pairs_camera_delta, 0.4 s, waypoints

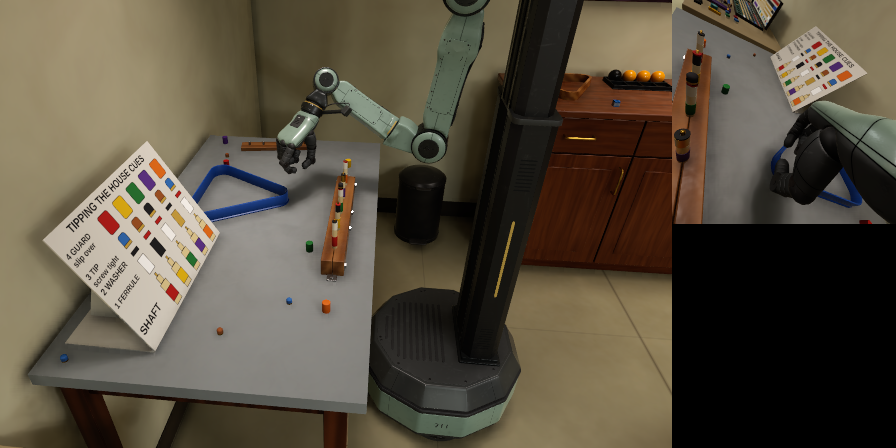R -107 -153 1423, -2 85 52, -71 36 -61, 11, tips 22 35 129, 24 78 130, 8 52 89, -13 48 79. Base. Camera 767, 1 -83 -55

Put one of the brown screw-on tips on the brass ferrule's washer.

position x=-101 y=-41 z=+113 rotation rx=+0.5 ry=+19.5 rz=+13.3 grip=+1 thumb thumb_x=+0 thumb_y=-1 thumb_z=+0 index index_x=+0 index_y=+0 index_z=+0 middle middle_x=+0 middle_y=+0 middle_z=+0 ring ring_x=+0 ring_y=+0 ring_z=-1 | base forward=+0 left=+0 turn_left=+0.0
